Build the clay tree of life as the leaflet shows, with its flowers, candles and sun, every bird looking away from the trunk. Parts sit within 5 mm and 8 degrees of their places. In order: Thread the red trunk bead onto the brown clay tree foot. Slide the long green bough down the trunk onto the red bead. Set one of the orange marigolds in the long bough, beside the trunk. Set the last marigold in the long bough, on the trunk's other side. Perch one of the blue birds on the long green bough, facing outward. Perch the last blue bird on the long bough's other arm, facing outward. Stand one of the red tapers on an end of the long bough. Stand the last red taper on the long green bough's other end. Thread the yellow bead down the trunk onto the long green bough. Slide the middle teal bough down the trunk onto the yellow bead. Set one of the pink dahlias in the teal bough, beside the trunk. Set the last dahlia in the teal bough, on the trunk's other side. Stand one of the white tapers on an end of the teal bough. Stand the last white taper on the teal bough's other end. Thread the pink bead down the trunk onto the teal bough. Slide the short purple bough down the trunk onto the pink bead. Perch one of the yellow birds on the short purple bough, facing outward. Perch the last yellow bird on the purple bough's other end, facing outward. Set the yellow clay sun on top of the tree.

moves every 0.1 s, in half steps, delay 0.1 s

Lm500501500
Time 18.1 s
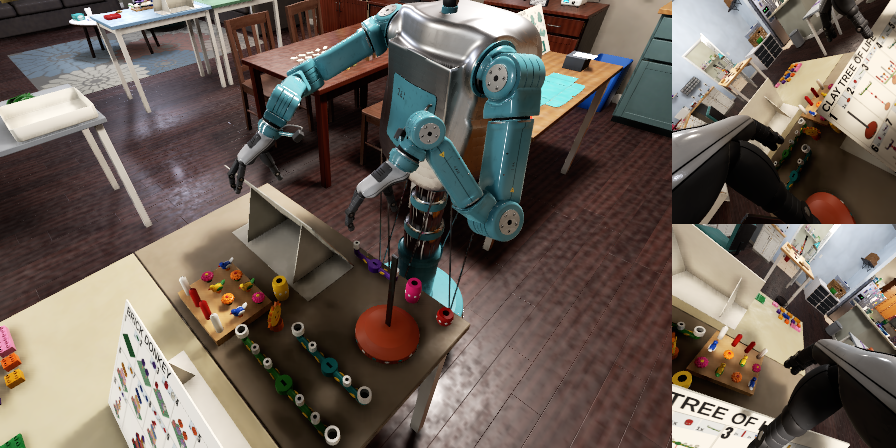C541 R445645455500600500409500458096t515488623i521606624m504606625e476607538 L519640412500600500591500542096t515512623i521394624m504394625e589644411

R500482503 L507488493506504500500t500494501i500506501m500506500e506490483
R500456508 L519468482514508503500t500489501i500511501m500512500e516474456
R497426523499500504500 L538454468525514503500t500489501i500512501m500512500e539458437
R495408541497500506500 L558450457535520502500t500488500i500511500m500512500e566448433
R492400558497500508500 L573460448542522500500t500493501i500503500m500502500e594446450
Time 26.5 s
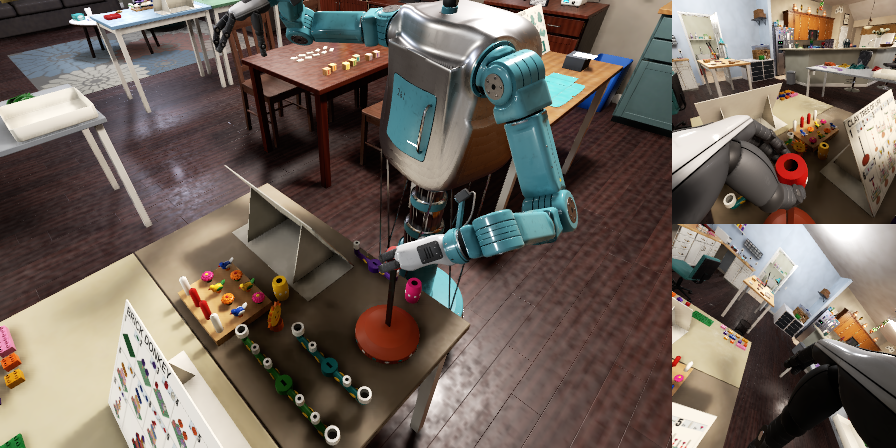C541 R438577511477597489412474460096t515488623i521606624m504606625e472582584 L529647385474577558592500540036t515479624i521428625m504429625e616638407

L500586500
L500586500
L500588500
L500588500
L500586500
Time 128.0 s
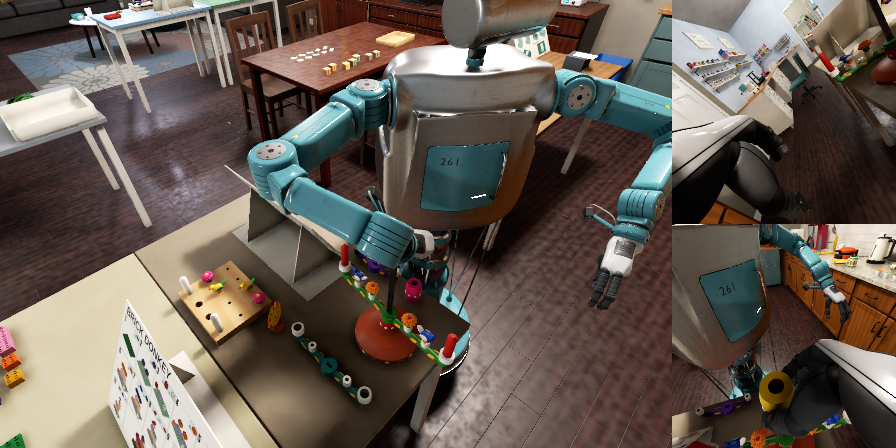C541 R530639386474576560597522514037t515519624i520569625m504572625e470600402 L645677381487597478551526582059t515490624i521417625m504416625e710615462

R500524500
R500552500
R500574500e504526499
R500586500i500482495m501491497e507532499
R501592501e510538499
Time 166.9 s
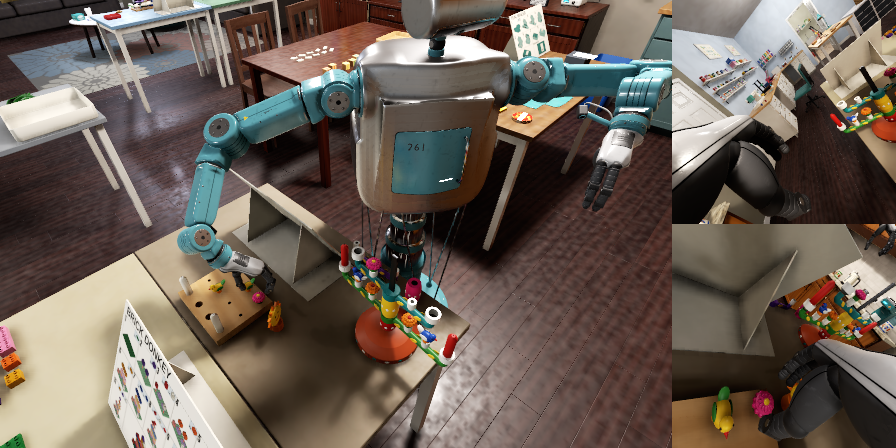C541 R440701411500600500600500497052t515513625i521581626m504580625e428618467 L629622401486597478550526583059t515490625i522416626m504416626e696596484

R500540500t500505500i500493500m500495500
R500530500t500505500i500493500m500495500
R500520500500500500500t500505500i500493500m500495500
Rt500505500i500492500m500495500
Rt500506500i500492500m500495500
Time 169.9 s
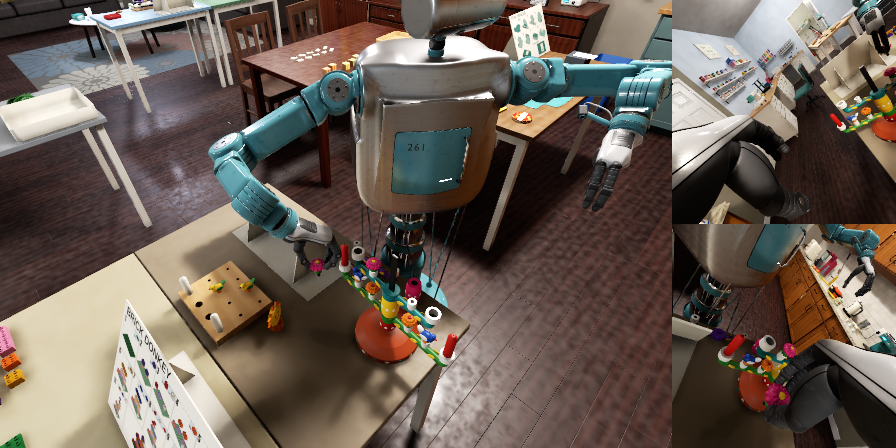C541 R489654391500600496598500518026t515525624i521565626m504566625e437622447 L629622401487597478550526583059t515490625i522416626m504416626e696596484

R605438461501482499500
R608446461503482500500
R612456463503482500500
R615478463503484500500
R613506467501486501500
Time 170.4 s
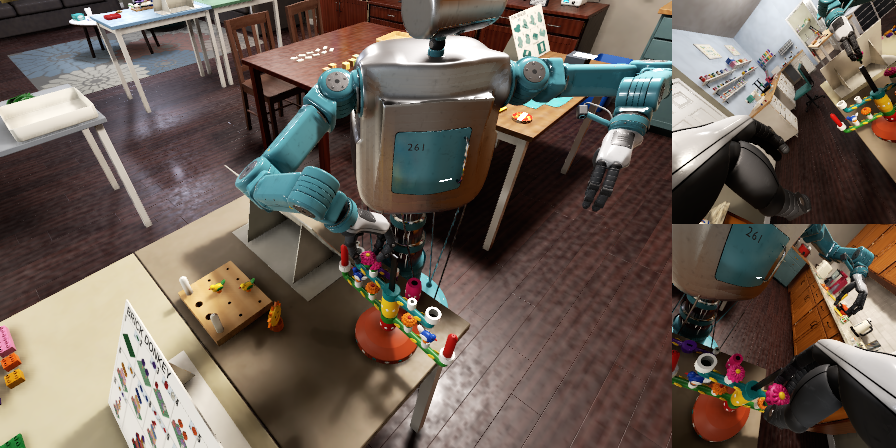C541 R517639380501600498594500534026t515525624i521565626m504566625e459622421 L629622401487597478550526583059t515490625i522416626m504416626e696596484

R592548474501492501500
R565582484
R534586492
R513568496499500499500
R501538499
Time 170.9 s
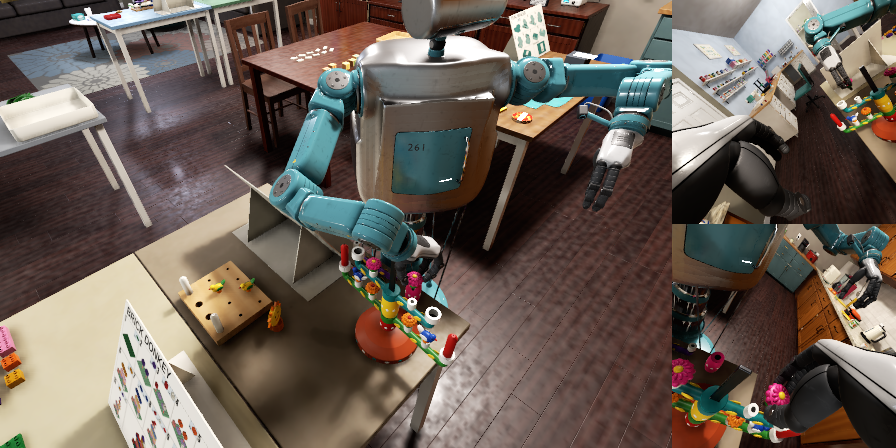C541 R538651374500600500592500540026t515525624i521565626m504566625e477626414 L629622401487597478550526583059t515490625i522416626m504416626e696596484

R500516500
hold
hold
hold
R499502501
R500504500500500503500
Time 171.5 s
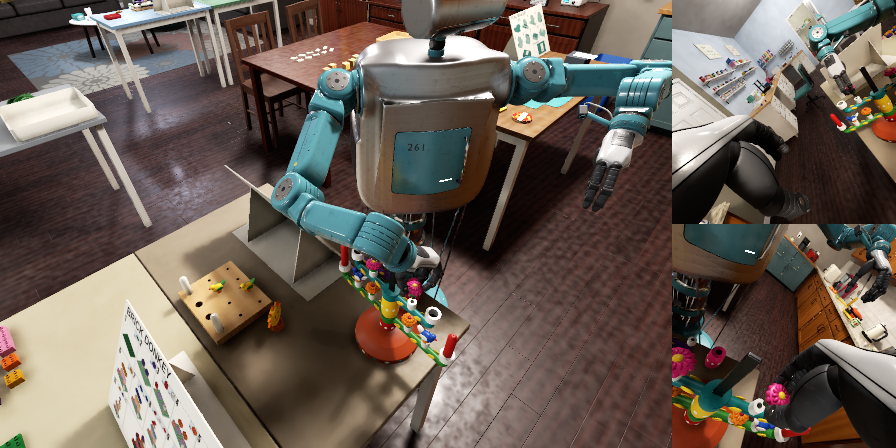C541 R538656374500600500592500540026t515525624i521565626m504566625e477628415 L629622401486597478550526583059t515490625i522416626m504416626e696596484

R501508501
R501510501500500503500
R501512501500500503500
R500510500
R500510500
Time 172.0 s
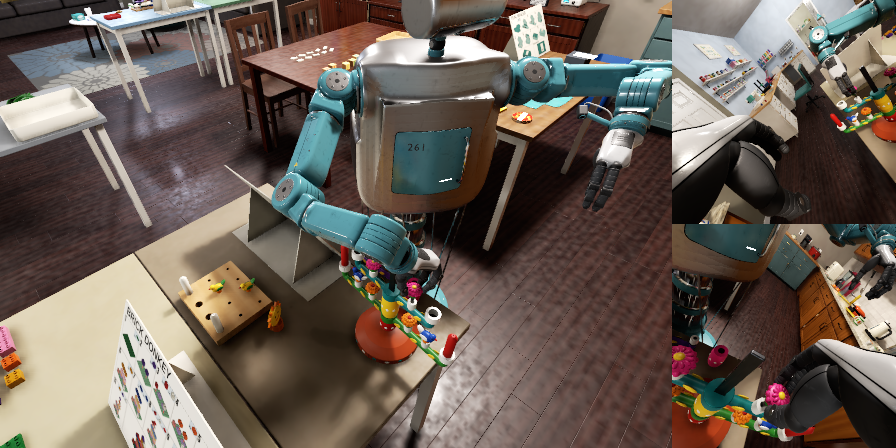C541 R538658374498600500592502540026t515525624i521565626m504566625e477629415 L629622401487597478550526583059t515490625i522416626m504416626e696596484

R500510500
R500510500
R500510500
R500510500
R500508500
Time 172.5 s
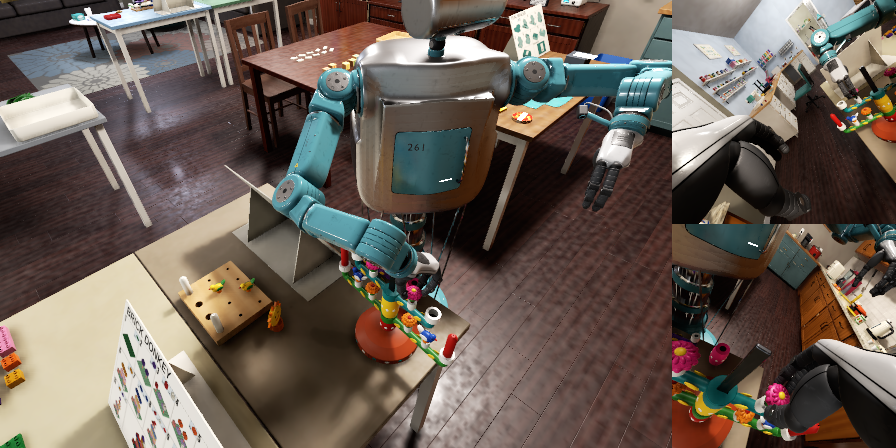C541 R538661374498600500592502540026t515525624i521565626m504566625e477630415 L629622401486597478550526583059t515490625i522416626m504416626e696596484

R500508500
R500510500
R500508500e496498501
R500504500
hold
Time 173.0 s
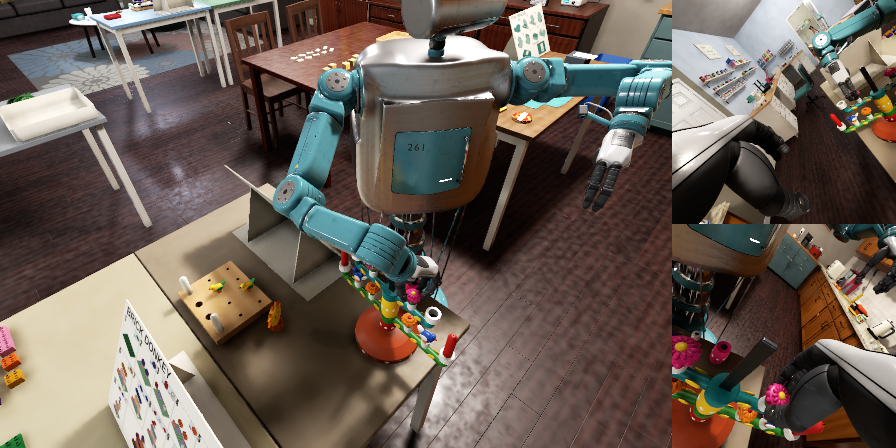C541 R538664374498600500592502540026t515525624i521565626m504566625e477630416 L629622401486597478550526583059t515490625i522416626m504416626e696596484

hold
Rt501506499i499495499m500499500
R500498500t500501500i500499500m500499500
Rt500499500i500501500m500501500
R500494500t500499500i500501500m500502500
R500482500t500498500i500502500m500503500
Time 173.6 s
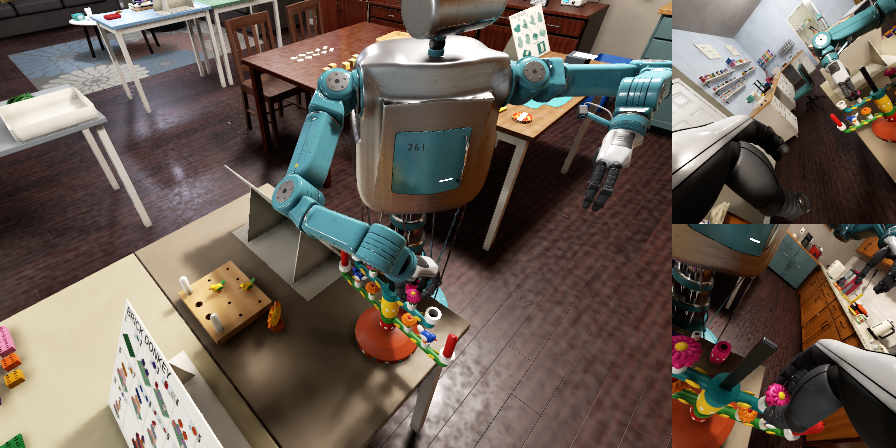C541 R538664374498600500592502540027t515524625i521566626m504566625e477630416 L629622401486597478550526583059t515490625i522416626m504416626e696596484

R499466499t500498500i500502500m500503500
R490446498t500494500i500508499m500507500
R477432497500502500500t500490500i500512499m500511500
R451436492500514500500t501493499m500508500
R424454491500530500500t501496500
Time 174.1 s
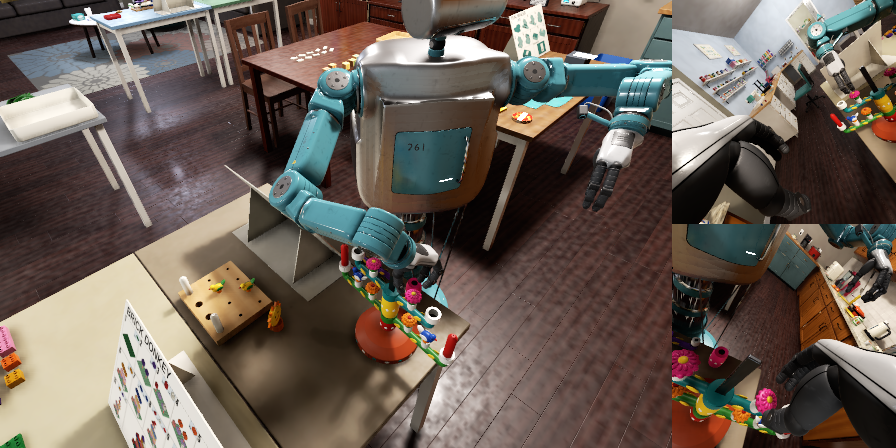C541 R536653374498600499592502540043t515518625i521575626m503575625e475626414 L629622401486597478550526583059t515490625i522416626m504416626e696596484

R410478494501542499500i500501500
R407496496501550499500m501501500
R407506499501552499500
R407512502500552500500
R407518505500550500500e422494569
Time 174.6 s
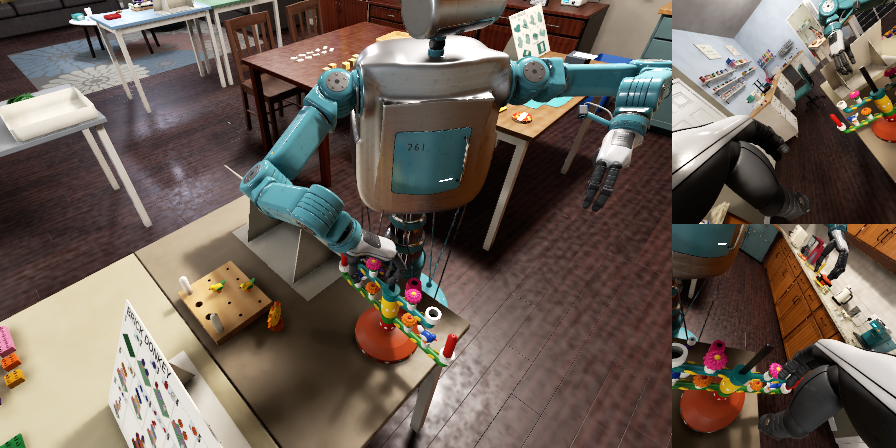C541 R516647373498600500600502507051t515514625i521580625m504580625e456625424 L629622401486597478550526583059t515490625i522416626m504416626e696596484

R407520508501548499500
R407522508501548499500
R405522509500548500500
R402524512500546500500
R402524512500546500500
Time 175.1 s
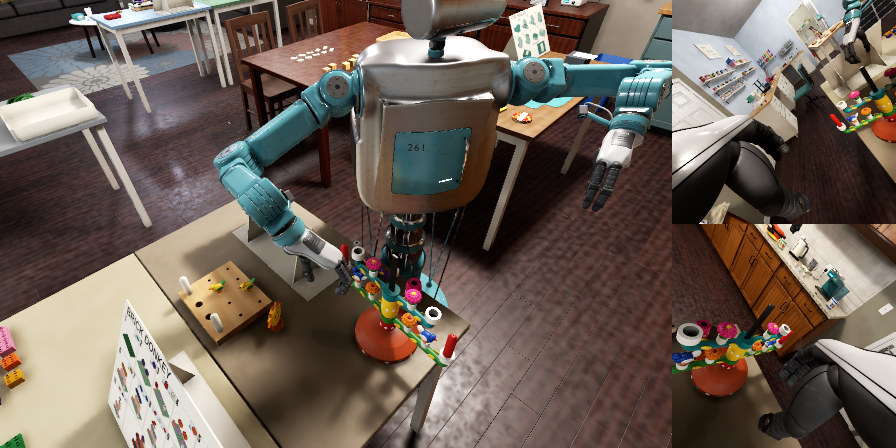C541 R489652375500600501591501458051t515514625i521580625m504580625e438622444 L629622401486597478550526583059t515490625i522416626m504416626e696596484

R401526513500544500500
R401528516500542500500
R399530517500540500500
R399532517500538500500
R397534517500534500500
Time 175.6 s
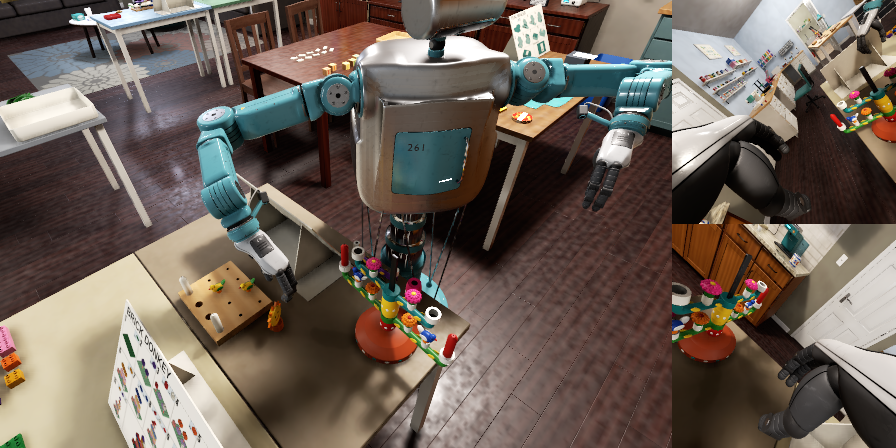C541 R463659379501600502568501426051t515514625i521580625m504580625e427607463 L629622401486597478550526583059t515490625i522416626m504416626e696596484

R395536519500530500500
R391540520499522501500
R388548520499514501500
R392560522
R404572522
